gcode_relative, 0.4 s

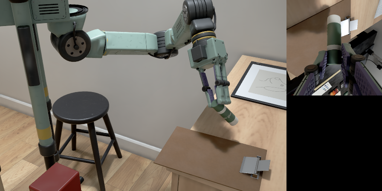R 545 -421 902, -3 -69 -73, 49 -64 58, 23. Camera 164 -1026 1300, 26 83 -49, 96 -29 1

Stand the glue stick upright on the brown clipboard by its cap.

G91 G1 X-22.6 Y-27.5 Z-2.2 A-0.3 B21.3 C10.7 S0.3
